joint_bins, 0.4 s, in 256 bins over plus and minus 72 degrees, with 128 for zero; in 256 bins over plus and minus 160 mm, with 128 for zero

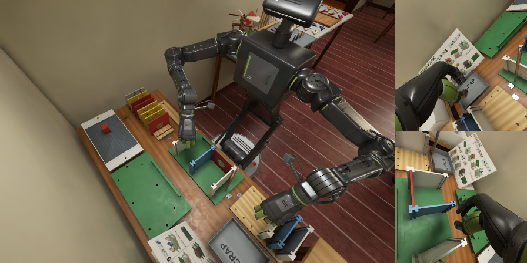R joints 78 31 -84 101 66 -57 24, 497 -10 209, -1 -1 -100, 65 76 -1, 17, tips 15 31 124, 24 63 125, 7 63 125, -10 40 66, -21 39 59. L joints 71 77 -63 99 84 -62 7, 502 400 290, 0 -1 -100, -97 25 0, 20, tips 15 -29 125, 23 -65 125, 6 -64 125, -10 -40 66, -22 -39 60. Torso joints 457. Base. Camera 779 336 939, -39 -42 -82, -76 64 4

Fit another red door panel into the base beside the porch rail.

122 147 136 114 168 131 57 46 128 128 128 128 128 128 128 128 128 128 128 128 128 128 128 128 128 128 128 128 128 128 54 128 128 128 128 128 128 128 128 128 128 128 128 128 128 128 128 128 128 128
